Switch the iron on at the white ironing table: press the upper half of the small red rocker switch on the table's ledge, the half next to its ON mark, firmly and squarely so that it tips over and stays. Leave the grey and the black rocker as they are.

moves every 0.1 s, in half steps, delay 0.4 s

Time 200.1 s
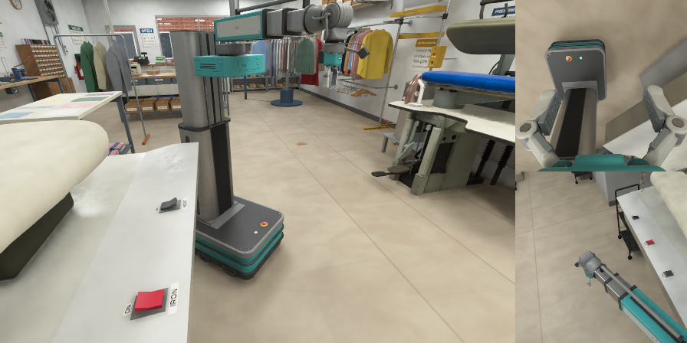C527 R559529463500600500446500416070e544480482

hold
R500502500
R500510500e500510500
R500518500e500520500
R500528500e500528500
R500536500e500536500
R500546500e500540500
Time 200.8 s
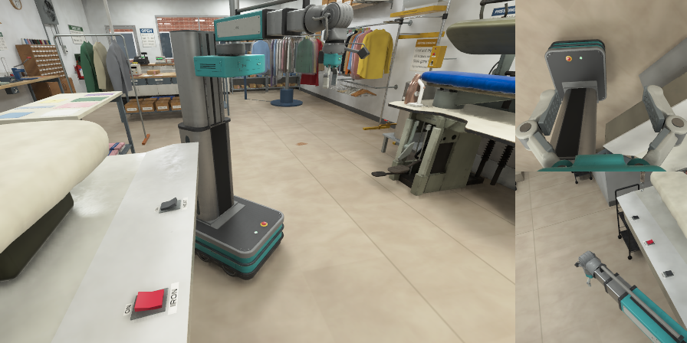C527 R559529463500600500446500416070e544480482

R500552500e500544500
R500558500e500544500
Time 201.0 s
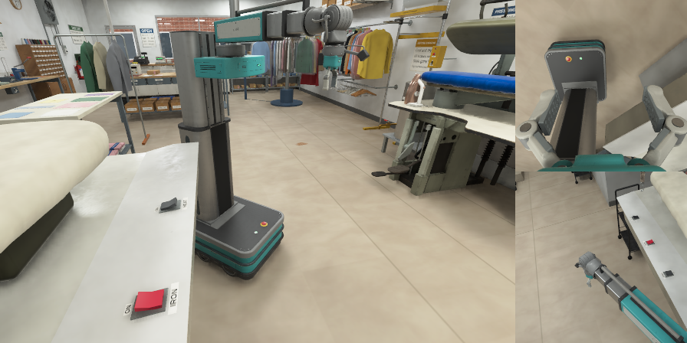C527 R559531463500600500446500416070e544482482

R500556500e500544500
R500556500e500544500
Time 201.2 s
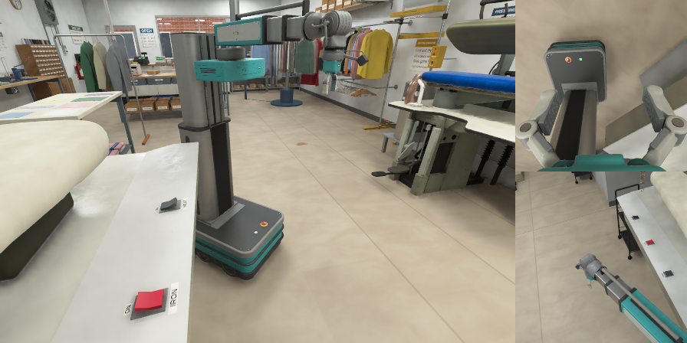C527 R559535463500600500446500416070e544486482

R500556500e500544500
R500558500e500544500
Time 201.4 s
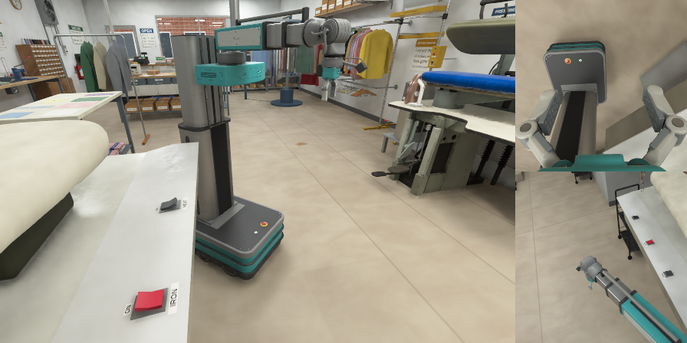C527 R559540463500600500446500416070e544491482

R500558500e500544500
R500556500e500544500
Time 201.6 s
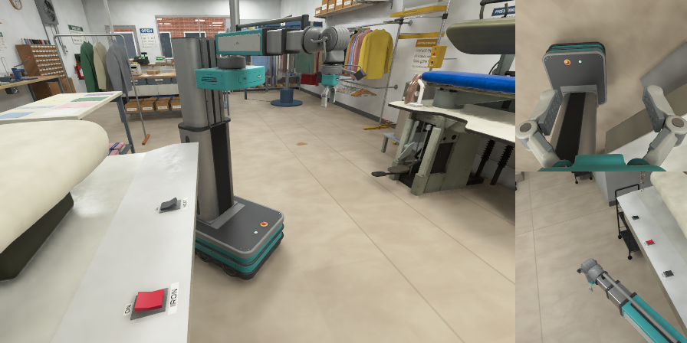C527 R559545463500600500446500416070e544496482

R500556500e500544500
R500556500e500544500
